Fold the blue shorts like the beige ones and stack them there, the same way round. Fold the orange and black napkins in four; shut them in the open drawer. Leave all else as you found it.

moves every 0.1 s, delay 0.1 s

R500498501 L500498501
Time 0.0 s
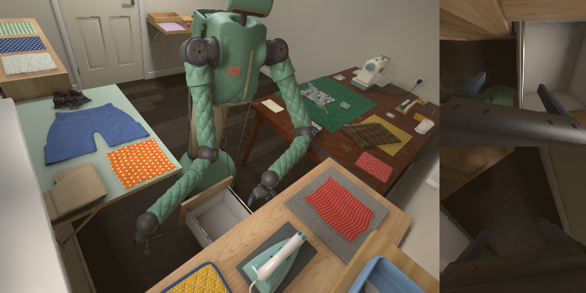C544 R459786359500600500408500461110e521728469 L600768420500600500408500461110e677707519

R500491501 L501492504
R500480501499501500500 L502480509499499500500
R500467501498503500500 L504467514498498499500
R500458502498504499500 L506458519498498499500
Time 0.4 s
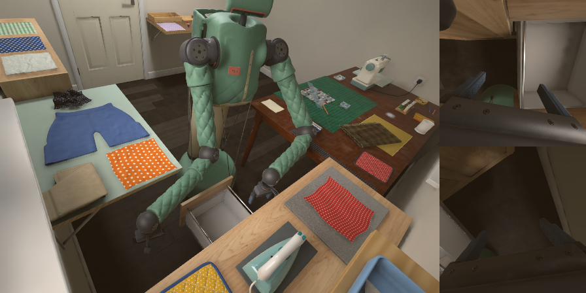C544 R459781359500600499407500462110e521728469 L600763422500600499408500460110e678707520

R500453502499503499500 L507454521498498499500
R499451503499503500500e509491489 L509452522498498499500e519487507
R499452504498504500500 L510453521498498499500e519486506
R499453504498504499500 L512453521498498499500e518486507
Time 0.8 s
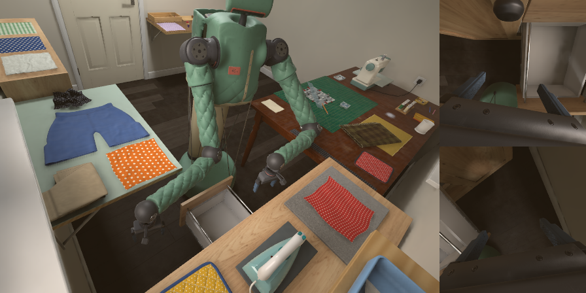C544 R459762360501600497406500467110e525726467 L603744430502600496409500458110e685703525

R499452504499504499500 L513453521498497499500e517487507
R499453505499503500500 L514454521499497499500e517485507
R498453506498503500500 L516454520499498499500e525473503
R498452506498504499500 L517454520498498499500e530465502
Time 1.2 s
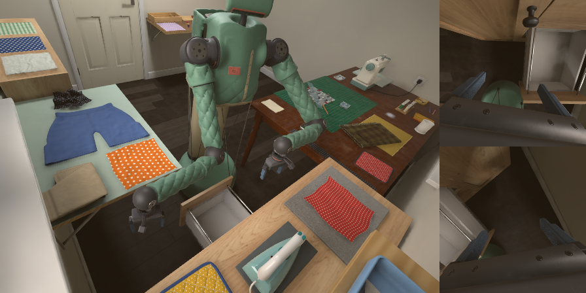C544 R459742361501600494404499472110e529722463 L609725439503600493411500455110e693697529

R498453506499504499500 L520455519497496498500e533457501
R498452506499504499500 L522455518497494497500e533453501
R497453507498503500500e507485482 L525456517496492496500e533449502
R497453507498504500500e521474475 L526457518496491495500e530453506
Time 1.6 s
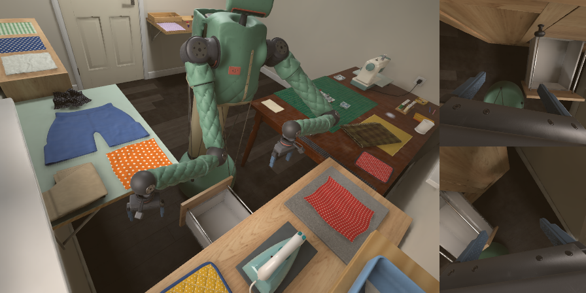C544 R458723364502600492403500478110e530718458 L617707446507599489414501449110e707680530

R498453507497506500500e536461470 L527458519495491494500e527452509
R498452506494510501500e537460474 L529459518495491494500e525454512
R498453508493512502500e527470483 L530459519496491495500e525450516
R498455510493513502500 L530461519496491495500e521459520
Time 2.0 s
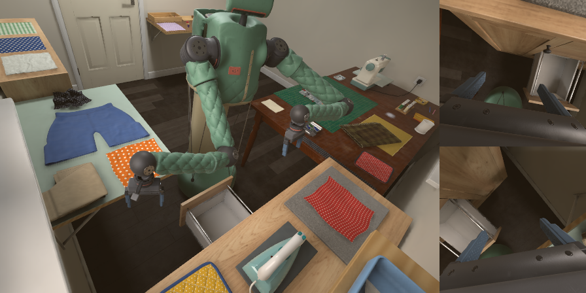C544 R457703366500599484401498489110e543705447 L629690454517597483422503438110e719659535

R498453510492513502500 L531460519495491495500e517467525
R498455511492513502500 L531463519496492495500
R499456512492512501500 L533464519496492495500
R500456513492512501500 L534464518496491495500
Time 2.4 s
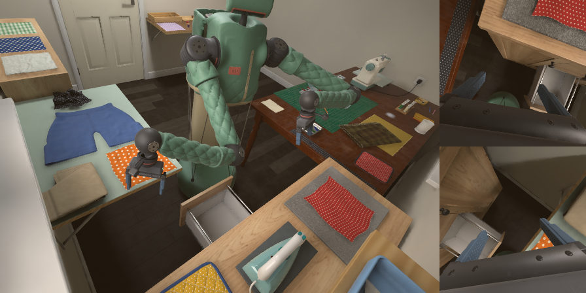C544 R457684371493596474400495508110e549698444 L643674462526594480430504428110e727644545

R500455514492513502500 L536465518495491495500
R500456515492513502500 L536466519495492495500
R500456517492512502500 L537467519496492495500
R500456518493512502500 L538468518496492495500e505475539
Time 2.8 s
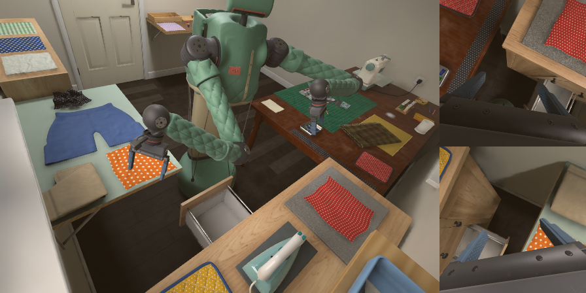C544 R458666377486592464404495526110e554691441 L659660470535591477440503420110e732634562

R500456518492513501500 L540468517496491495500e505475543
R501457518492513501500 L540469518496491495500
R501458519492512502500 L539471520496492495500
R501457520493512502500 L540471520495492494500
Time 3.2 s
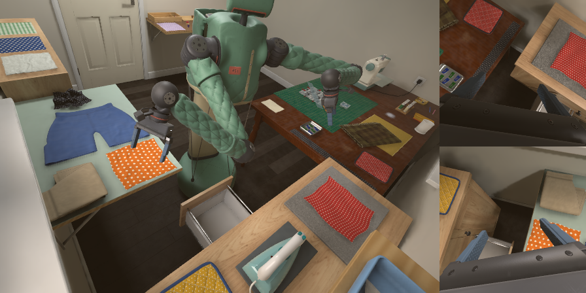C544 R459648384476587457410497544110e558684438 L675648478544587477450502413110e733623580

R500463518494511501500 L535475517496493495500
R500471514495508501500 L528481513497495496500
R499483508497505501500 L516488507498497498500
hold
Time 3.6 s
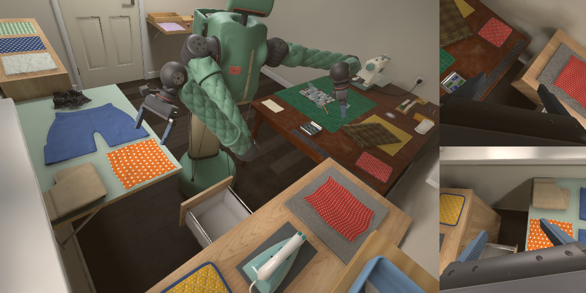C544 R459634391469583454417500556110e560678435 L690639484551583476458500409110e732616597

hold
hold
hold
hold
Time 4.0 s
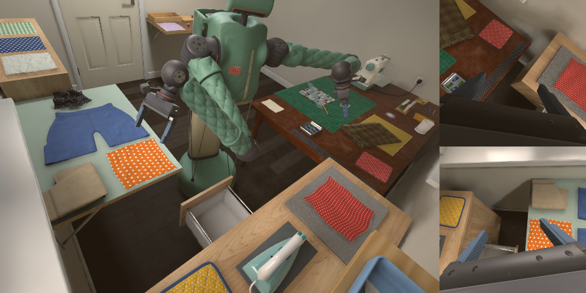C544 R459633391468583454418500557110e560677435 L690638484551583476459500409110e732615599

hold
R497498502 L498497502
R497498502
L497497501
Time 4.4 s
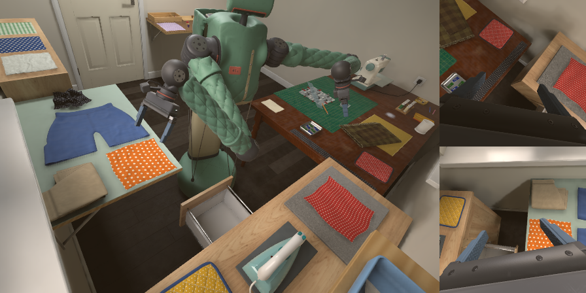C544 R459633392468583454418500557110e560677435 L690638485551583476459499409110e732615599

hold
hold
R495499504500504499500
R490498507500508498500
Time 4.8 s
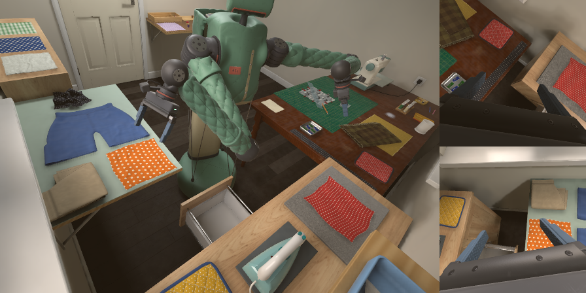C544 R459633392468583454418500557110e560677435 L690638485551583476459499409110e732615599

R485498510501512497500
R483498512502515496500
R482498513502517496500
R482497513502517496500
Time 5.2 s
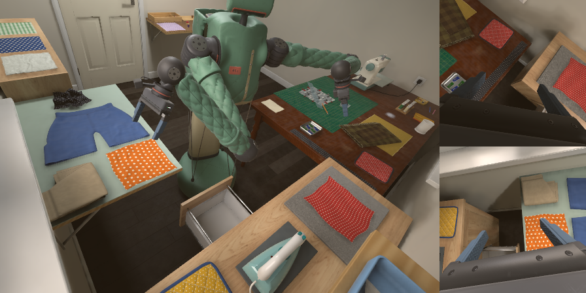C544 R453632396464585462430502571110e558675432 L690638485551583476459500409110e732615599

R482497513501517496500
R482497513501516497500e504486494
R482498514502517497500e511477494
R483497514502517496500e505480492
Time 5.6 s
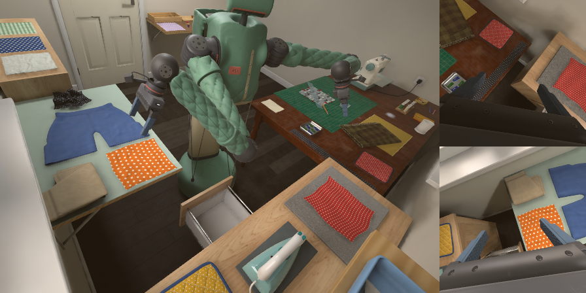C544 R446631401460588473450504586110e556671427 L690638485551583476459500409110e732615599

R484497513502516496500e497489492
R483498512502516496500e500484492
R482498513502516496500e506477492
R483497513501516497500e502480492
